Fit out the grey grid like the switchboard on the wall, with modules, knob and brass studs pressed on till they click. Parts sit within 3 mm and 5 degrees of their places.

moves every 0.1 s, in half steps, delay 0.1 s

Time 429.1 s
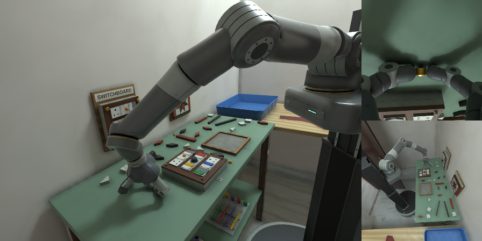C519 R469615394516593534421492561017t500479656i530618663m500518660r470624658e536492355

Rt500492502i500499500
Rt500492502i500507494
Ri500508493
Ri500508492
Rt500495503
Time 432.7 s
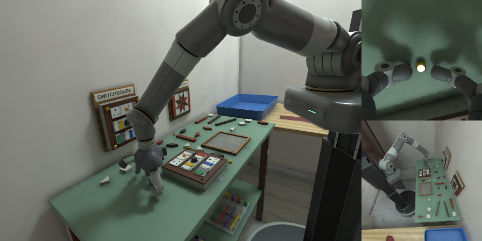C519 R468614393501600500455500589026t500474658i530624658m500523660r470624657e534477367

hold
hold
hold
R500502500t500504500m500496500
R503502501m500495500
R503504501t500504500m500495500
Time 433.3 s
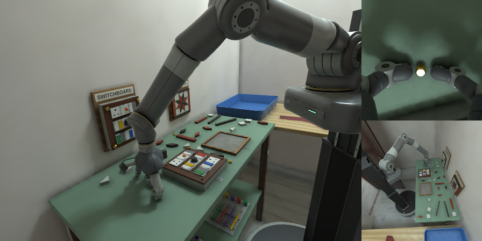C519 R468615393500600500455500589021t500476658i530624658m500521660r470624657e534477367

Rt500504500m500495500
R500506500m500495500
Rt500503500m500495500
Rt500503500m500495500
R501508502t500500499i500500499m500498499
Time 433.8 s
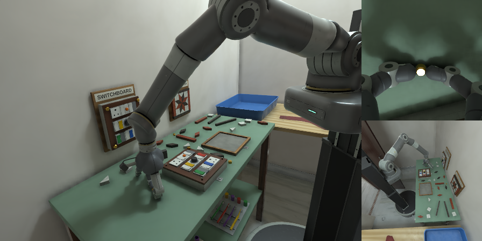C519 R469615393500600500455500589013t500480658i530624658m500515660r470624657e534477367

Rt500502498i500497502m500495497r500495504
Rt500505497i500493505m500492495r500493506
R500500500i500492506m500492496r500492506
R502488499t500506498i500491507m500491496r500492506
R503470496t500506498i500492506r500492506
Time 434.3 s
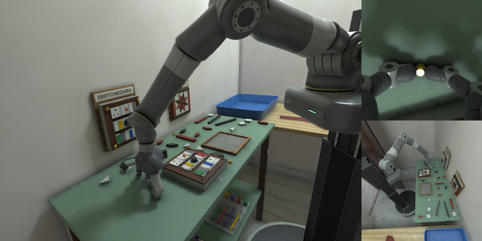C519 R468614394499600501455499589011t500480657i530613666m500514659r470616664e535476367

R503452501r500492505
R503432510i500499500m500491496r500492505
R506422522497504499500r500492505
R519440553495512498500r500492505e512454525
R532464587494518496500i500504497r500492505
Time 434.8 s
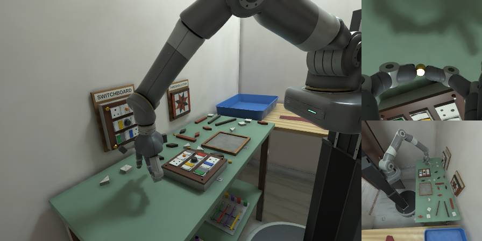C519 R471598399500600499459501591010t500481657i530603674m500514659r470605671e539464370

R534486597494518496500t500506497r500491504
R529500586494516496500
R523514565496512497500r500495502
R516524541496508497500
R508524521499504498500
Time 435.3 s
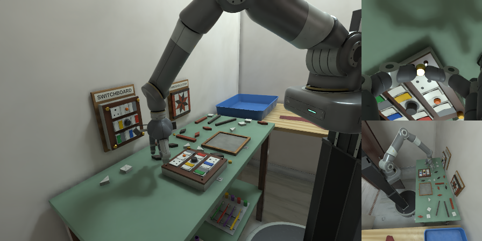C519 R478599419502600493471507596010t500481657i530602674m500514659r470595676e536462383

R501518506
R499510498
hold
hold
hold
R502502499
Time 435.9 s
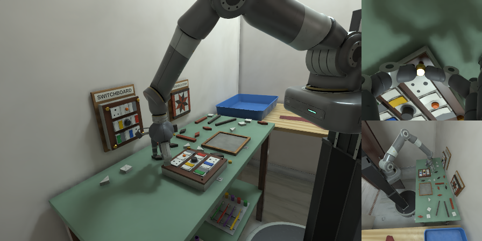C519 R478601420502600494472507596010t500481657i530602674m500514659r470595676e535464383

R500508500
R501514502498502501500
R500516500
R500514500
R500508500501500502500
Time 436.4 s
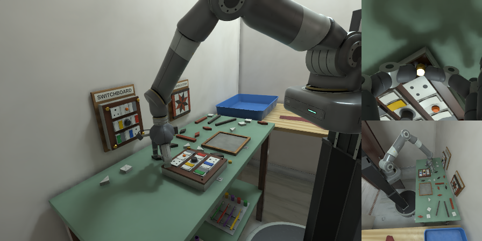C519 R478605420502600493473507596010t500481657i530602674m500514659r470595676e534466384

R500504500
hold
hold
R500500500t500503499i500503498m500495498
Rt500500501i500501500m500499500
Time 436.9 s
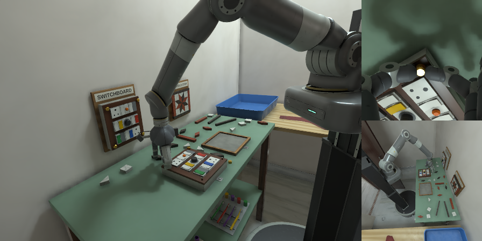C519 R478605420501600493472507596010t500481657i530602674m500514659r470595676e534465384

R500498500t500498500m500501500
Rt500497500m500503500
Rt500496499m500504500
R500496500t500494500i500507496m500508500r500508496
R500490500t500496500i500513491r500519490
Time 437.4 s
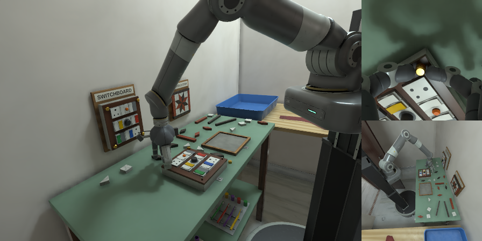C519 R478605420501600493472507596017t500477657i530602674m500517659r470595676e534465384

R500484500i500511492r500520488
R502484499507500501500i500510493r500518488
R501486497514498502500i500511491r500513490
Ri500510492r500509493
R499498498504500500500r500505495
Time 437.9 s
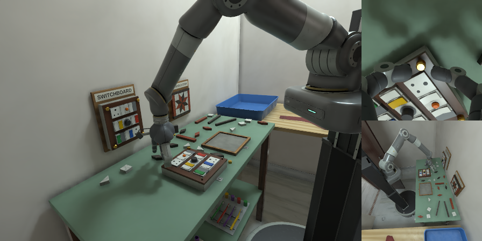C519 R478601420500600499472501596026t500474657i530619662m500523660r470621660e536463379

Rr500503498
Ri500503497
Rt500504500m500496500
Rt500505500
R500502500m500496500
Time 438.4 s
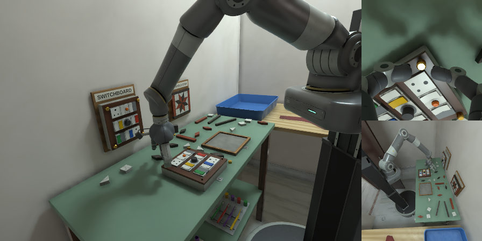C519 R478601420500600500472500596024t500475658i530622660m500522660r470625657e536463378

R500502500t500504500m500496500
R500502500t500503500m500496500
R500504500t500503500m500496500
R500504500t500503500m500496500
R500504500t500504500m500496500
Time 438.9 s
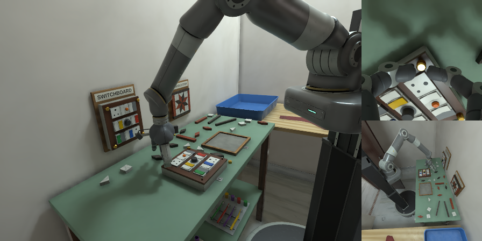C519 R478602420500600500472500596013t500480658i530621660m500516660r470625657e536464378

R500508500t500504500m500496500
R500514500t500504500m500496501
R500518500t500500499m500500501
R502522499t500503498i500502498m500496499r500498502
R502524499i500500499r500496504
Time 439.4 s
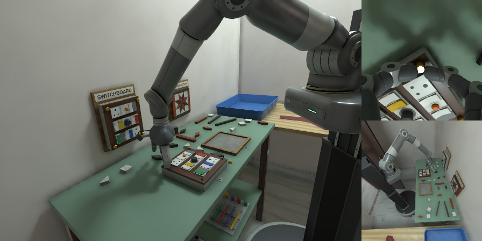C519 R478603420499600500472499596008t500482658i530621660m500513658r470625657e535465379

Rt500503499i500499500r500495504
hold
Ri500502499r500497502
Rr500495504
hold
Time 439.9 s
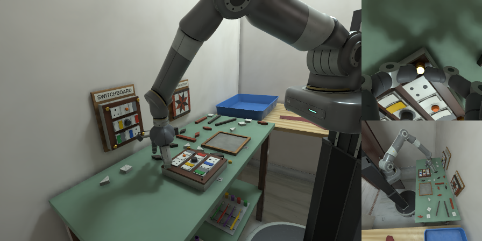C519 R478604420499600500472500596009t500481657i530616664m500513657r470619662e535465379

R502522499
R502524499i500499501
R501526497
R501528497
Ri500500499r500499500
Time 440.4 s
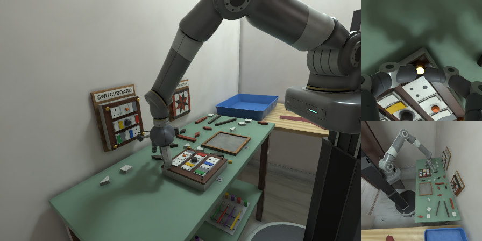C519 R478604420499600500472500596009t500481656i530618663m500513656r470615665e535465379

R501526497
hold
hold
R501518497t500502500i500503498m500498501
R501508497t500499500i500502498m500499500
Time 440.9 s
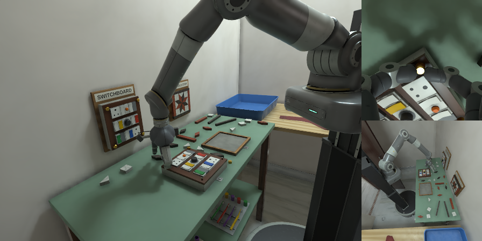C519 R478604420499600500472500596009t500481656i530613667m500513656r470613665e535465379

R501486497t500498500m500501500
R504462498500498500500t500497500m500503500
R514442502500484500500t500495500i500506496m500506501r500503498
R529442506500468500500t500496501i500506495m500507503r500507495
R544460507500450500500t500497501i500512490m500506503r500508494e531444518
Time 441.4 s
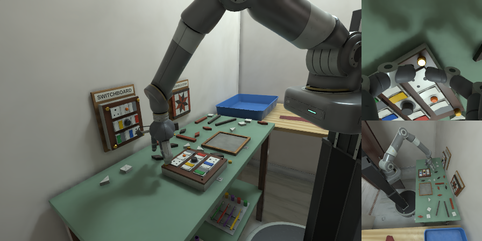C519 R480595420499600500464500593016t500478656i530612668m500517657r470615665e540455380

R554478509499438498500t500498501i500510492r500507494e528450526
R559488511499432498500i500509493m500503501r500505496
R559494511500430500500t500499501i500506495m500502501
R561498510502430499500i500505495
R560500508501432497500
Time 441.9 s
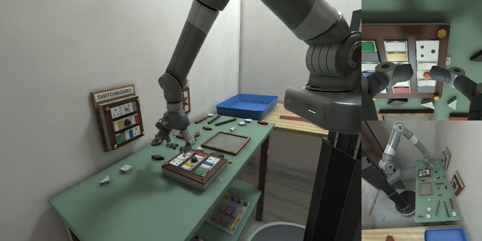C519 R496590423499600500416499555024t500475657i530621660m500522659r470624657e548442390

R560500508499432498500
R559500511499430498500i500502498
R560500513500432500500
R559502511500432500500
R558502509499432498500r500501499
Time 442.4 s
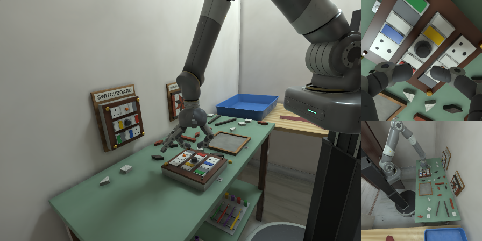C519 R512590425499600500400499491025t500475658i530624657m500523660r470624657e556434404

R558500509501432497500
R561500510502432499500
R561500510500430500500
R561500510499432498500
R559502511499432498500
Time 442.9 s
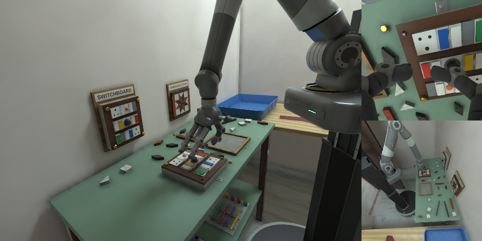C519 R529590428499600500429500430025t500475658i530624657m500523660r470625656e564429415

R558504509500432500500
R558506509500434500500
R552508510500440500500
R544514507500450500500
R531526505500466500500
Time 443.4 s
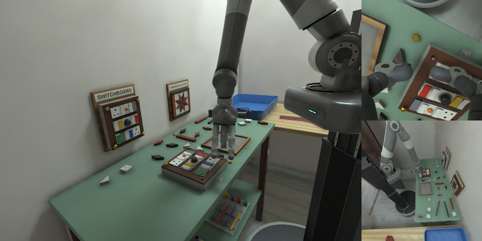C519 R544592431499600500483500401025t500475658i530624657m500523660r470625656e569427424

R517536503502480499500
R505532502
R500522500
R500510500500500500500
hold
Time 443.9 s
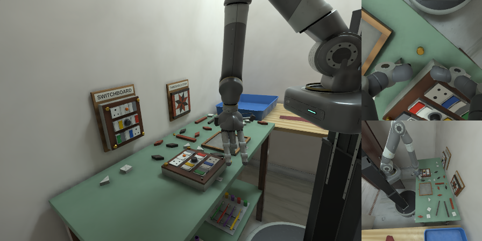C519 R548599431500600500497500400025t500475658i530624657m500523660r470625656e562432426

hold
R500504500
R503510501
R501522502
R500532500
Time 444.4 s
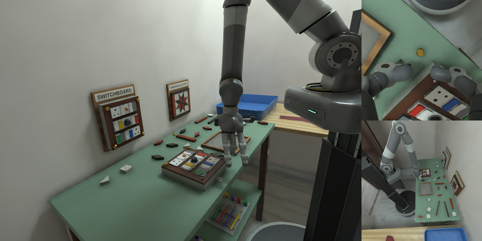C519 R548601432500600500497500400025t500475658i530624657m500523660r470625656e560435427

R503544501
R503548501
R501544502
R501536502
R500524500
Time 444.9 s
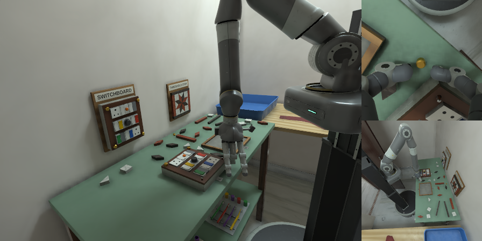C519 R548613432500600500497500400025t500475658i530624657m500523660r470625656e549446429

R500514500
R500506500
hold
hold
R500502500t500504500m500496500
Rt500505500
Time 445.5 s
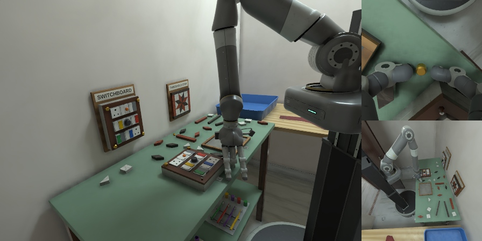C519 R548616432500600500497500400024t500475658i530624657m500522660r470625656e548447430

R502504499m500495500
Rt500504500m500496500
R502506499m500496501
Rm500496501
R499508498t500498501m500501501
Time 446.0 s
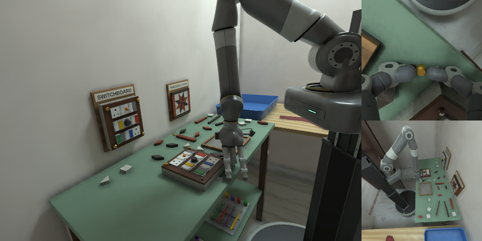C519 R548616432499600500497500400013t500480657i530624657m500516659r470625656e548448429

Rt500500499i500498502m500497499r500497502
R500508500t500503498i500495505m500494497r500493506
Rt500505498i500493506m500492496r500493506
R500498500i500492506r500492506
R500488500t500505499i500492506m500493498
R501470502t500505499i500492506m500492498r500492506
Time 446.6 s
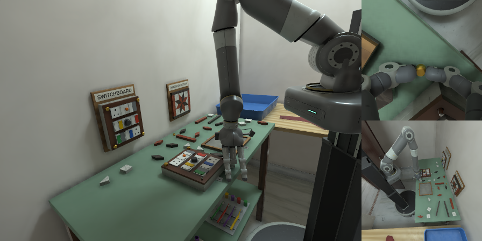C519 R548615432500600500497500400011t500481656i530616664m500515658r470619662e549447430

R500450500t500505498i500492505m500492497r500492505
R496432495500496500500t500506498i500492505m500491496r500492505
R488426490502488499500i500492505r500492505
R472446480506474499500i500492505r500492505
R458474469509462500500i500492505r500493504
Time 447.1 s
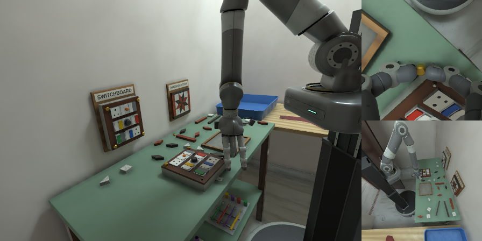C519 R546599430499600501504501400010t500481657i530605671m500514659r470607669e561432422

R458500469509464500500t500506497i500494503r500492504
R469512477507474501500i500496502r500493504
R486518489503486501500
R496516497i500497501r500495503
R500510500
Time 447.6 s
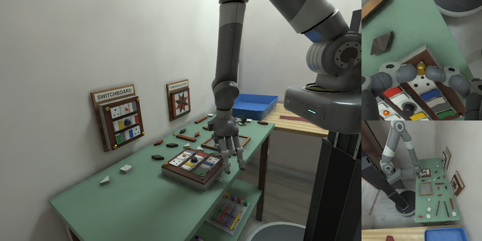C519 R539601424498600506528507404010t500481657i530598675m500514659r470597675e555435412

hold
R500500500
hold
hold
R500504500
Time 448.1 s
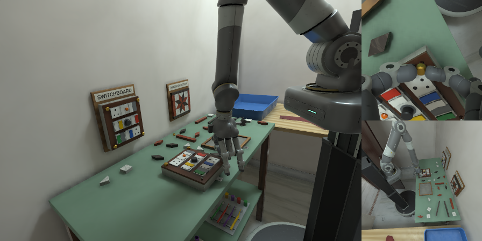C519 R538602425498600506528507404010t500481657i530595676m500514659r470595676e555435412

R498506501501500502500
R498512501
R500516500
R498514501
R498508501
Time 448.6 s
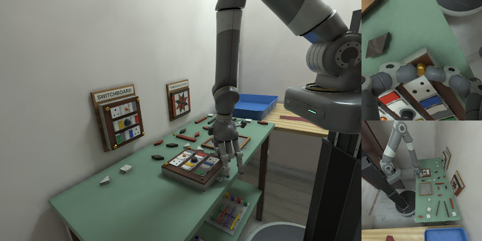C519 R538605425497600507528507404010t500481657i530595676m500514659r470595676e552438411

R500504500
hold
hold
Rt500503499m500495498
R500498500t500500501m500499500
Rt500498500m500501500
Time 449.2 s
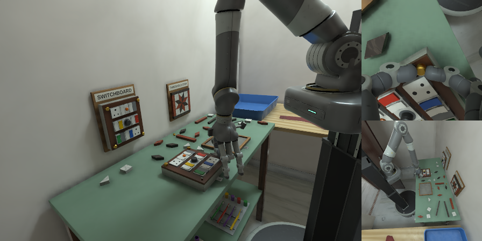C519 R538605425497600507528507404010t500481657i530595676m500515659r470595676e552438411

Rt500497500m500503500
R500498500t500496499m500504499
Rt500494500i500508496m500507500r500509496
R503490501t500496500i500517491r500517491
R503484501i500517490r500517490
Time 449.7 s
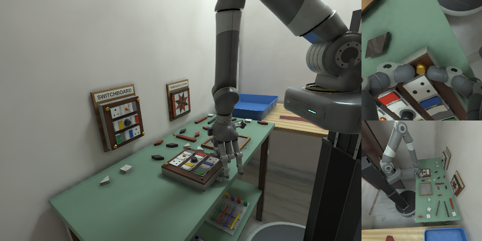C519 R538604425497600507528507404021t500476657i530599675m500520659r470599675e553437411

R501484502492500497500i500516489r500516490
R499488503486500494500i500514489r500514490e525492570
Ri500511491r500512491e518496549
R500498500
Ri500504497r500504496
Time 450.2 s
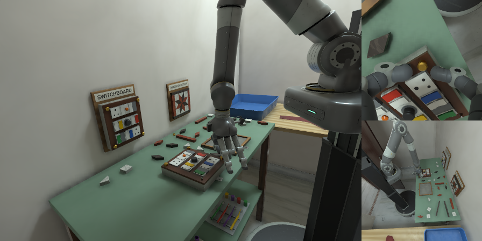C519 R538601425500600500528500404026t500474657i530621659m500523660r470622660e557435421

R499500498498500501500
Rr500503497
Rr500503497
Rt500504500m500496500
Rt500505500
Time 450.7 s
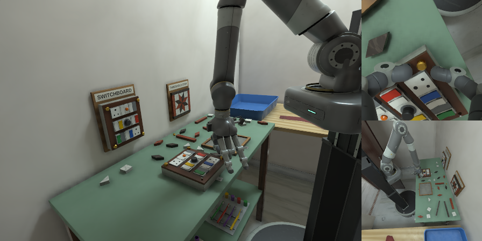C519 R538601425500600500528500404026t500474658i530624657m500523660r470621660e558435422

R501502502m500496500
Rt500504500m500496500
R500502500m500496500
R500504500t500503500m500496500
R500504500t500503500m500496500
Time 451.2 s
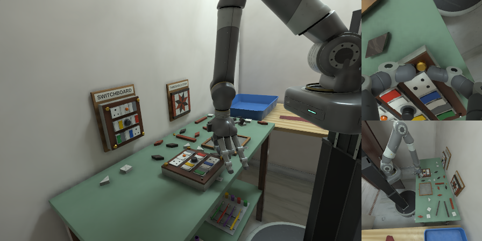C519 R538602425500600500528500404014t500480658i530624657m500517660r470621661e557436423

R500504500t500504500m500496500
R500508500t500504500m500496500
R500514500t500504500m500496501
R500518500t500500499m500500501
R499520503t500503498i500498502m500496500r500502498
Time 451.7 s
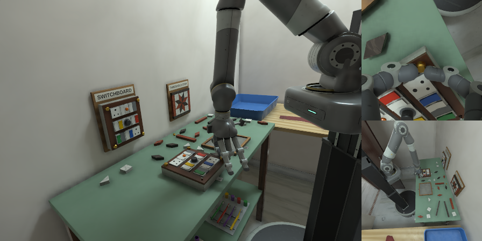C519 R538603425499600500528500404008t500482658i530624657m500513658r470621661e556437422

R499522503i500494505r500501499
Ri500493506m500496501r500499500
R498518501i500494505
Ri500495504r500501499
hold
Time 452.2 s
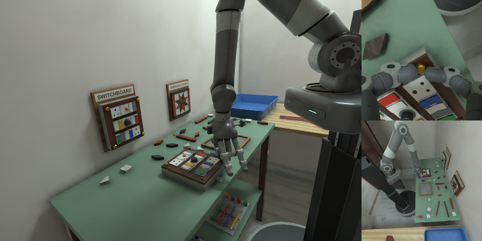C519 R538604425499600500528500404009t500482656i530618663m500514656r470615665e555437422

R498516501t500502500m500497502r500503497
R498510501t500501500i500501499m500498501r500501499
R498500501t500499500m500501500
R499480503t500498500i500502498m500502500r500502499
R498458505t500496500m500504500e535466494
R492444520501504502500t500494500i500504497m500505501r500507495e548458499
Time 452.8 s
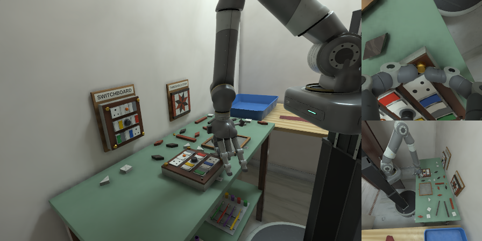C519 R538601425500600500528500404010t500481657i530617663m500515656r470613667e559434422

R479446539502512504500t500495501i500505496m500505503r500508494
R462462568503518505500i500506495m500504503r500508493
R452480588504522507500t500498501m500503503
R447494597503526510500i500503497m500502502r500504496
R446500598503526510500m500502501
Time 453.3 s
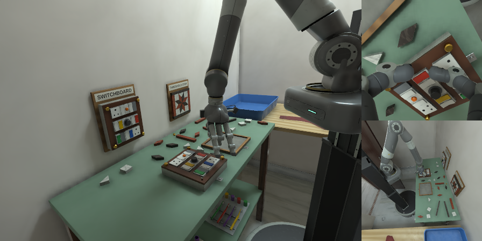C519 R529590442494600503513503401022t500476657i530623658m500521659r470622659e567430430

R447500600503526510500r500502498
R444500599503526512500
R446500598503526512500i500501500
R446500598502526513500
R447500600502526513500
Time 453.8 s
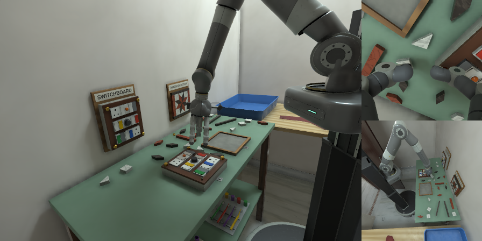C519 R513590470486599507487505401024t500475658i530625656m500522660r470624657e566437443

R448500599502526513500
R446500598502524513500
R446500598500524513500
R447502597500524513500e490540538
R448504594500524513500
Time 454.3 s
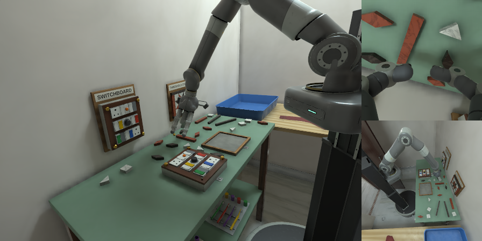C519 R498591497477597511463502407024t500475658i530625657m500522660r470624657e564447455

R452508584499522512500
R459514571499518512500
R472528547500512509500
R485538523
R490532507
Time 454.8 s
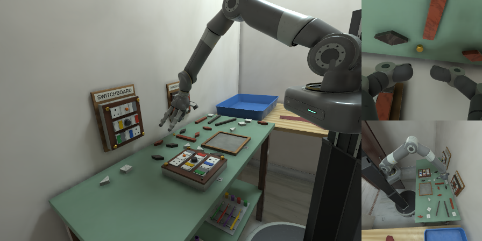C519 R488596516471595514448496415024t500475658i530625657m500522660r470624657e561460464

R495520503
R497508499
hold
hold
R500500500500502500500
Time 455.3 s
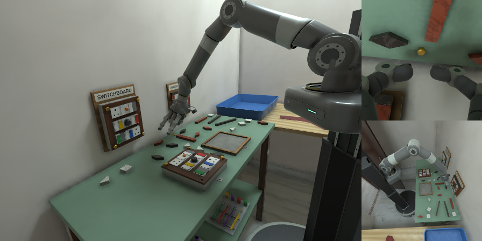C519 R487599517471595514448497415024t500475658i530625657m500522660r470624657e560462465

hold
hold
R498506501
R496512502
R493522504
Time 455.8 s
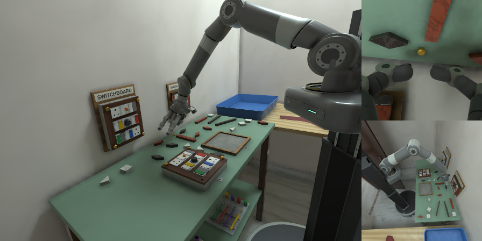C519 R486600517471595514447497415024t500475658i530625657m500522660r470624657e559463465

R487530504
R483540506
R482546509
R486544507
R491536504
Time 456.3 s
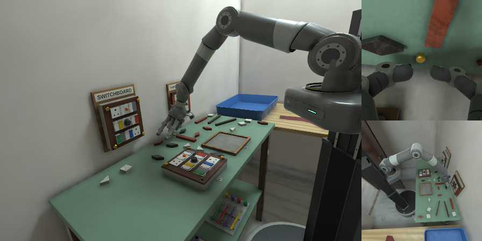C519 R482610519471595514447497415024t500475658i530625657m500522660r470624657e555474467

R496524502
R500514500
R502508499
Ri500499501
hold
